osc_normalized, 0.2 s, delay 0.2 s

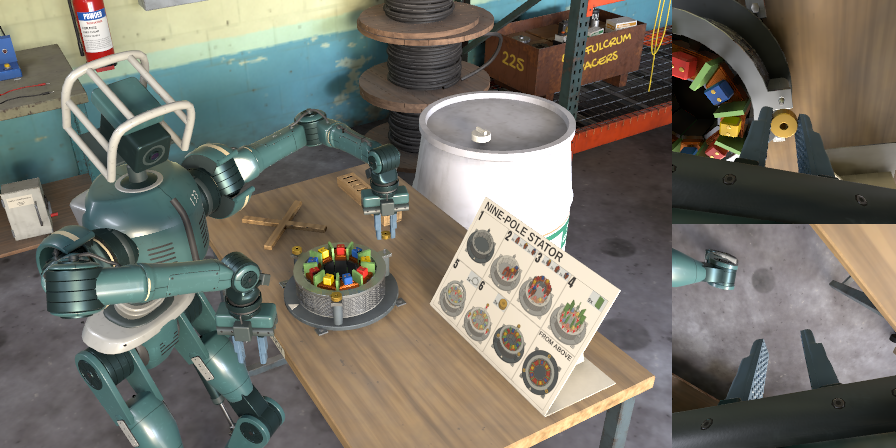R 387 -107 148, 0 1 -100, 90 44 0, 34. L 393 425 139, 1 0 -100, 78 63 0, 24. Base. Camera 1156 -909 1130, -48 70 -53, 84 54 -5

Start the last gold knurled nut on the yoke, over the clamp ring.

[0.000, 0.000, 0.000, 0.000, 0.000, 0.000, 0.38, -0.001, -0.005, -0.028, 0.000, 0.000, 0.000, 0.98, 0.000, 0.000, 0.000]
